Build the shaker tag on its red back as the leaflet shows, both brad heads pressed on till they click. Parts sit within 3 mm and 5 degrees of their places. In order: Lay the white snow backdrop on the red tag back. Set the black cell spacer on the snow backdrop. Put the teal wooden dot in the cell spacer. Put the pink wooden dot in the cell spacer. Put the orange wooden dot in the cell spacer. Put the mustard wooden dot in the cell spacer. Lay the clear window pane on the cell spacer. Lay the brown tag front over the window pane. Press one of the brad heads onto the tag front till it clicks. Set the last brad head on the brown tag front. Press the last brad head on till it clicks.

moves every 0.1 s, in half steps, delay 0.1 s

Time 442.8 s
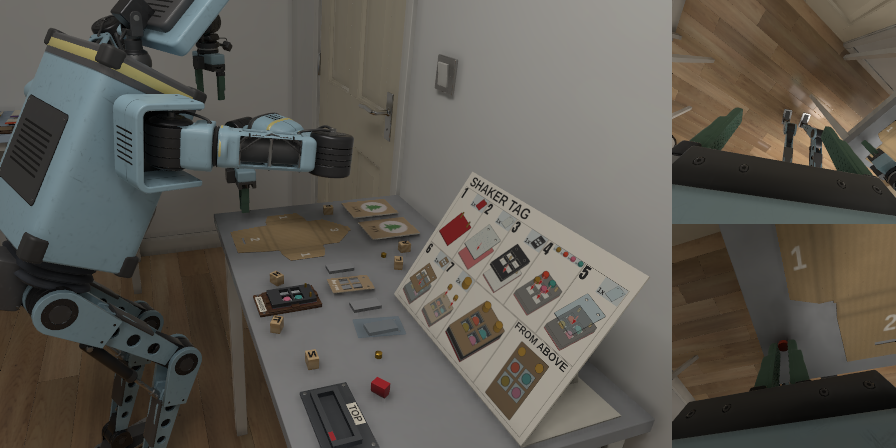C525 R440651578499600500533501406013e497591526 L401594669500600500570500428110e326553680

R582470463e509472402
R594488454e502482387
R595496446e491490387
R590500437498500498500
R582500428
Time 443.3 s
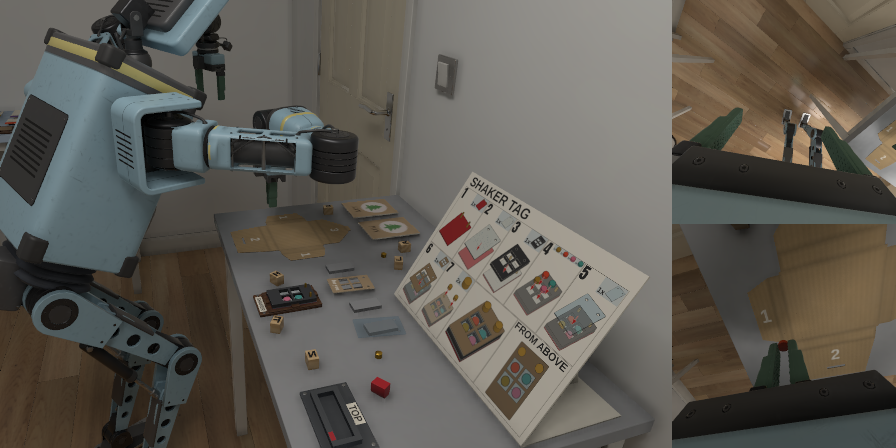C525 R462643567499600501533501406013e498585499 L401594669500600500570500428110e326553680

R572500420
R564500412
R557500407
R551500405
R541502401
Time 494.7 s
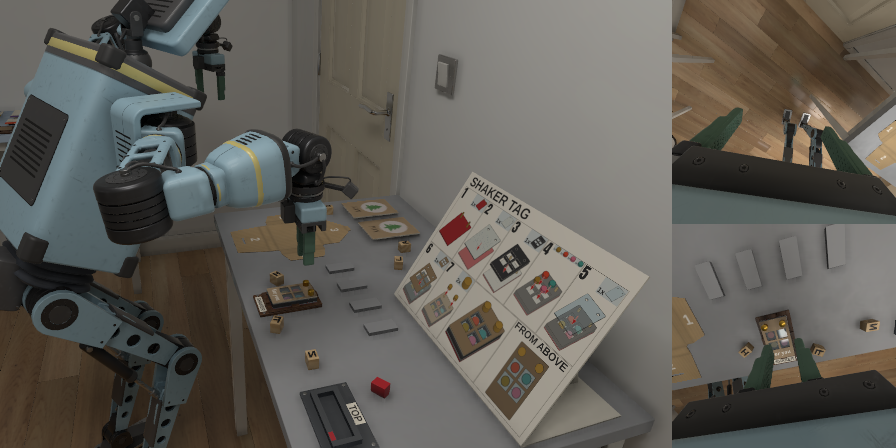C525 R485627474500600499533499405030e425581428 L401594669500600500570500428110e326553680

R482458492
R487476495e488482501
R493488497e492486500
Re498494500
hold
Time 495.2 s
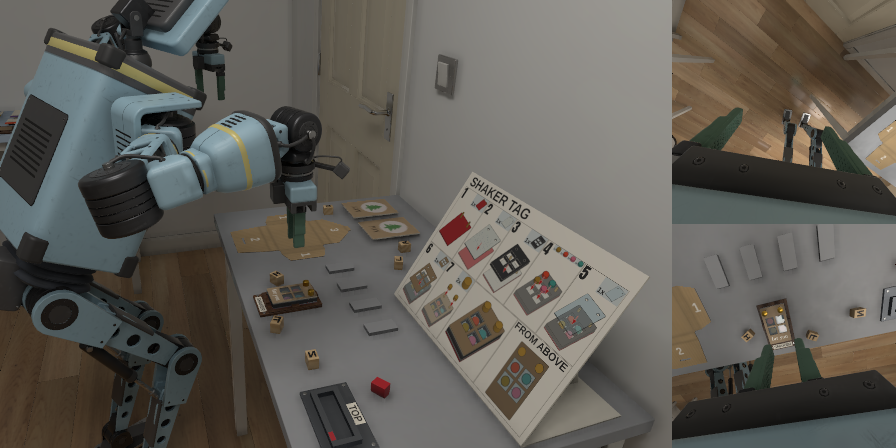C525 R481619472500600499533499405030e421579427 L401594669500600500570500428110e326553680

hold
hold
hold
hold
hold
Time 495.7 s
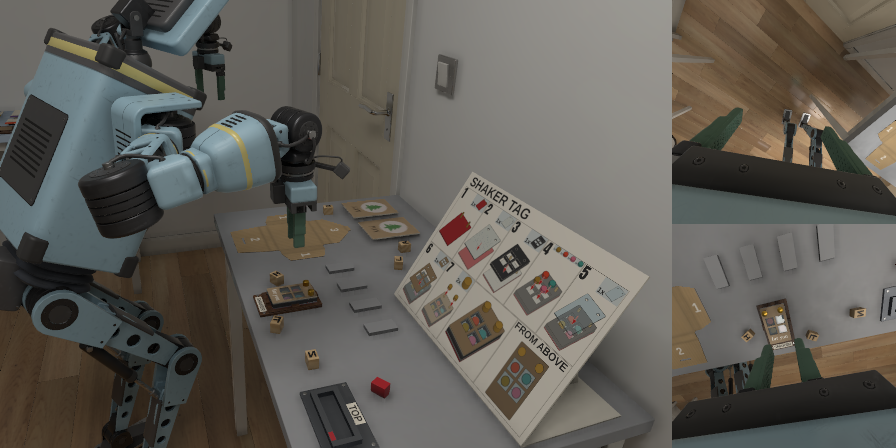C525 R481619472500600499533499405030e421579427 L401594669500600500570500428110e326553680

hold
hold
hold
hold
hold
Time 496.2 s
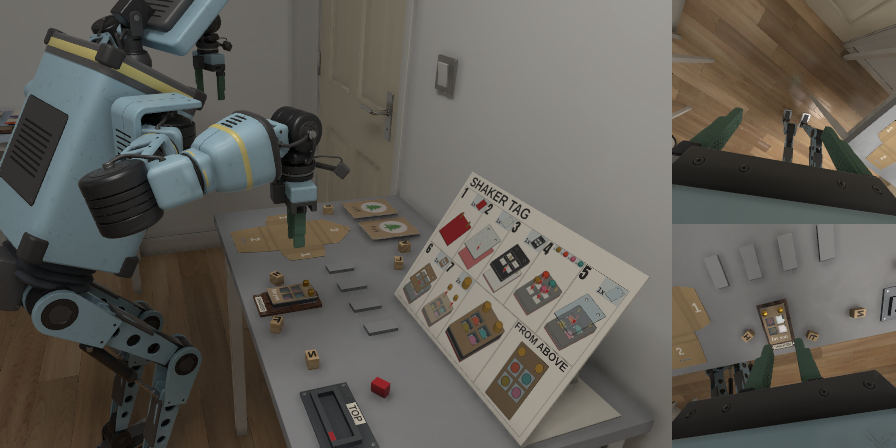C525 R481619472500600499533499405030e421579427 L401594669500600500570500428110e326553680

done
